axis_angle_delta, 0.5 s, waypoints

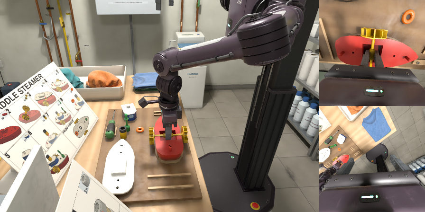R 397 -151 437, 0 0 -100, -53 -85 0, 110. L 421 279 66, 0 0 -100, 0 -100 0, 15. Base. Camera 498 950 615, -6 -84 -53, -100 7 0

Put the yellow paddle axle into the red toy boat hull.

right position: 0.0 0.0 0.0
left position: 0.0 -0.1 -1.1; rotation: -0.54 -0.84 0.01 0.2; gripper: 0.0
base: 0.0 0.0 0.0
